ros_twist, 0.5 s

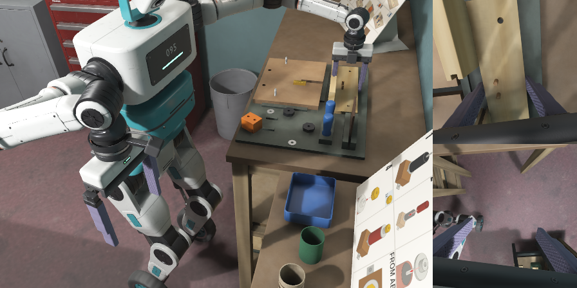R 346 -448 1101, 0 0 -100, 0 -100 0, 128. L 533 490 877, 0 0 -100, 97 24 0, 79. Base. Camera 775 -795 1707, -41 64 -65, 87 48 -7

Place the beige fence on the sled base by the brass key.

right_twist: {linear: {x: 0.000, y: 0.000, z: 0.000}, angular: {x: 0.00, y: 0.00, z: 0.00}}
right_gripper: {position: 0.128}
left_twist: {linear: {x: -0.055, y: -0.009, z: 0.130}, angular: {x: -0.01, y: -0.01, z: 0.75}}
left_gripper: {position: 0.069}
cmd_vel: {linear: {x: 0.000, y: 0.000}, angular: {z: 0.000}}
